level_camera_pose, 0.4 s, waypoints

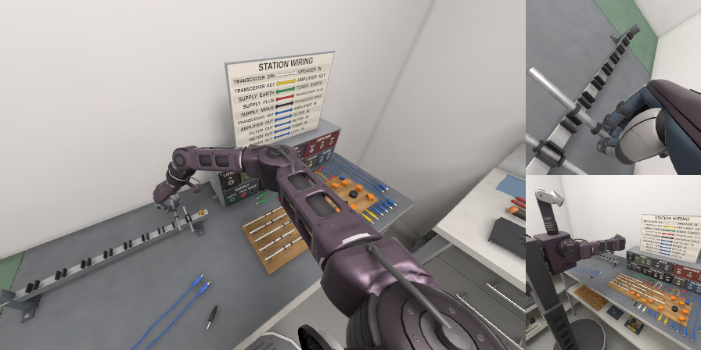R -298 468 358, -7 99 14, -87 0 -49, 3, tips 12 30 105, 20 45 106, 6 47 105, -8 36 49, -18 34 44. Base. Head -28 42. Camera 1450, 0 67 74, 100 0 0
R425617340493599514413500451003t500500500i500500500m500500500r500500500l500500500 B500500500 E500500

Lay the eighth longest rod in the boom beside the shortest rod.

R421620339491599514414500448000t501507498i499496498m499497499r499500500 E501500
